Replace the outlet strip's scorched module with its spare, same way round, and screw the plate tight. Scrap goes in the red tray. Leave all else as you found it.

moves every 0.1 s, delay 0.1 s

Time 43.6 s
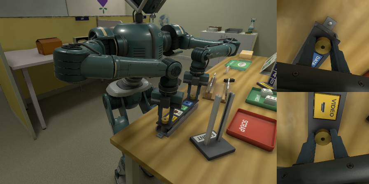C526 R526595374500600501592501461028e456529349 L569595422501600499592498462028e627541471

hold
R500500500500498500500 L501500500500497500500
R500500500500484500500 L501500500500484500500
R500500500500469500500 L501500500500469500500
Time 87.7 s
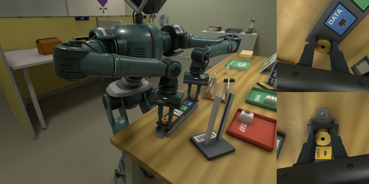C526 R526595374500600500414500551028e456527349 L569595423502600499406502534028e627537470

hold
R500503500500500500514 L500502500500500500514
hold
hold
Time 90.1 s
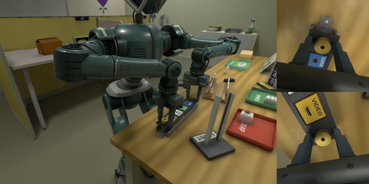C526 R526596374500600500575500434042e456529349 L569595422501600499587498451042e627540471

R500500500500449501500 L500500500500450500500
R500500500500449500500 L500499500500450500500
R500500500501450500500 L500499500500449500500e500500500
R500500500501456500500 L500500500500455500500
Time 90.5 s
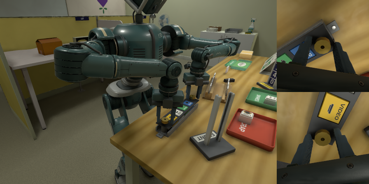C526 R526596375500600500600500505042e457529349 L569595422502600499597499525042e627541471

R500500500500465500500 L500501500500465500500
R500500500500477500500 L500501500500478500500
R500500500 L500500500500491500500
hold
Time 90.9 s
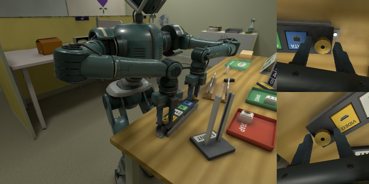C526 R526595374499600501588500548042e457529349 L569595422502600499577500564042e627542471

hold
R500500500500500500460 L500500500500500500460
R500500500500500500460 L500500500500500500460
R500500500500500500463 L500500500500500500464
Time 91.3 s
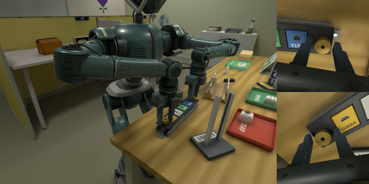C526 R526595374499600501588500548033e457529349 L569595422502600499576500565031e627542471

hold
R500500500
hold
R500500500500509500500 L500500500500509500500
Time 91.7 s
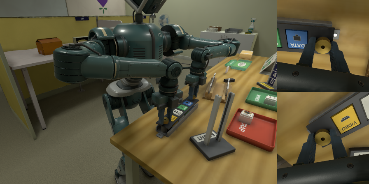C526 R526595374499600501588500548028e456529349 L569595422502600499576500565028e627542471

R500500500500525500500 L500500500500525500500
R500500500500539500500 L500500500500539500500
R500500500499547500500e501497500 L500500500500547500500e501495500
R500500500499551500500 L500500500500551500500
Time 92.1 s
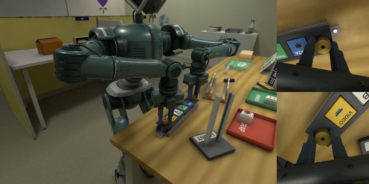C526 R526595374499600500600501498028e456529349 L569595422502600499598499518028e627541471

R500500500500553500500 L500500500500553500500
R500500500500554500500e499497500 L500500500500553500500
R500500500500553500500 L500500500500553500500
R500500500500553500500 L500500500500553500500
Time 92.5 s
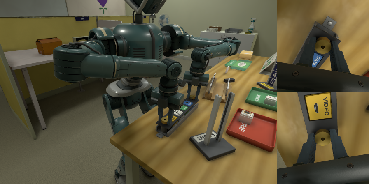C526 R526596374500600501568501427028e456528349 L569595422501600499582498443028e627540471

R500500500500553500500 L500500500500554500500e501496501
R500500500500553500500 L500500500500554500500
R500500500500553500500 L500500500500553500500
R500500500500553500500 L500500500500553501500
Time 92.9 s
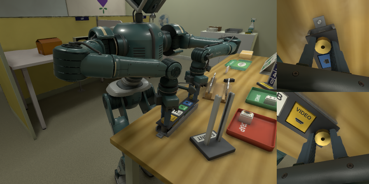C526 R526596374500600501495501400028e456528349 L569595422501600499516499401028e627539470

R500500500500553500500e500498500 L500500500500553500500e501496499
R500500500500554500500 L500500500500553500500
R500500500500554500500 L500500500500553501500
R500500500500553500500 L500500500500553500500
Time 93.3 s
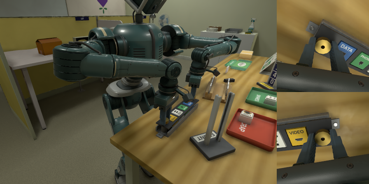C526 R526596374500600501425500434028e456528349 L569595422501600499440500420028e627538470

R500500500500553501500e501496500 L500500500500553500500
R500500500500553500500 L500500500500553501500
R500500500500553500500 L500500500500553500500e500495499
R500500500500550500500 L500500500500550500500
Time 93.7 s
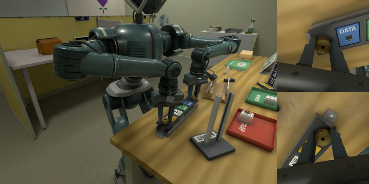C526 R526596374500600500400500507028e456527349 L569595422502600499401502486028e627537470

R500500500500545500500 L500500500500545501500
R500500500500532500500 L500500500500533501500
R500500500500515500500 L500500500500515500500
hold
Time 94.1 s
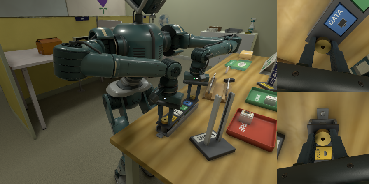C526 R526596374500600500415500552028e456527349 L569595422502600499406502534028e627537470

L500500500500500501500
hold
hold
R500500500500500500514 L500500500500500500514
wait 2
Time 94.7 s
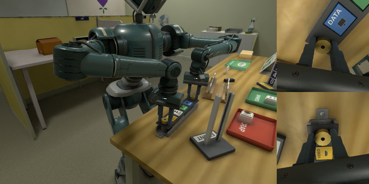C526 R526596374500600500415500552037e456528349 L569595422502600499406502534037e627537470

L500500500500500501500
R500500500500494500500 L500500500500494501500
R500500500500484500500 L500500500500484500500
R500500500500472500500 L500500500500472500500
